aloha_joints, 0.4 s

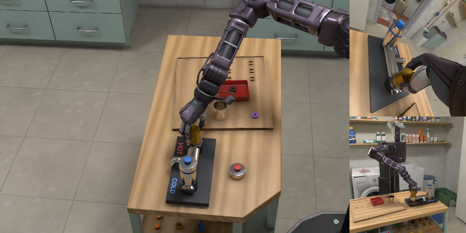R joints 96 67 -126 103 57 -27 42, 500 -287 105, 0 0 -100, 96 28 0, 34, tips 12 16 104, 20 62 105, 5 63 105, -8 34 48, -18 34 43. Torso joints 760. Base. Camera 885 755 1319, -21 -67 -72, -93 35 -6
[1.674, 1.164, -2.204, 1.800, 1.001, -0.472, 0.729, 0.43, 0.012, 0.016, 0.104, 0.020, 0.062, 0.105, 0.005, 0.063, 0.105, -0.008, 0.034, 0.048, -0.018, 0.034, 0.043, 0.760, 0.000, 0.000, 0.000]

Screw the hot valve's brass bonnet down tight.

[1.429, 1.079, -1.891, 1.909, 0.645, -1.135, 1.651, 0.24, 0.015, 0.034, 0.100, 0.019, 0.052, 0.103, 0.005, 0.052, 0.102, -0.009, 0.035, 0.047, -0.018, 0.035, 0.043, 0.763, 0.000, 0.000, 0.000]
